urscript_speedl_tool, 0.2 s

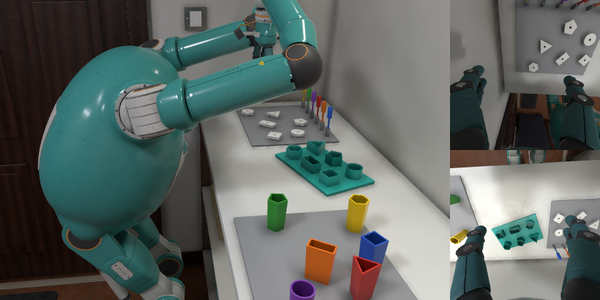R 109 313 1095, 0 100 0, -14 0 99, 126, tips 0 -75 146, 12 74 147, -12 74 147. L 151 325 1546, 0 100 0, 14 0 -99, 126, tips 0 75 145, 12 -74 147, -12 -74 147. Base. Camera 1434, 0 44 90, 100 -1 0

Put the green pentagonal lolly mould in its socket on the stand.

speedl(in_tool([0.013, -0.150, -0.005, 0.00, 0.00, -0.18]), a=5) # right
rq_move(19) # right
set_thumb([0.000, 0.050, 0.000]) # right
set_index([0.000, -0.050, 0.000]) # right
set_middle([0.000, -0.050, 0.000]) # right
speedl(in_tool([0.000, 0.000, 0.000, 0.00, 0.00, 0.00]), a=5) # left
rq_move(0) # left
set_thumb([0.000, 0.000, 0.000]) # left
set_index([0.000, 0.000, 0.000]) # left
set_middle([0.000, 0.000, 0.000]) # left
set_base([0.000, 0.000, 0.00])
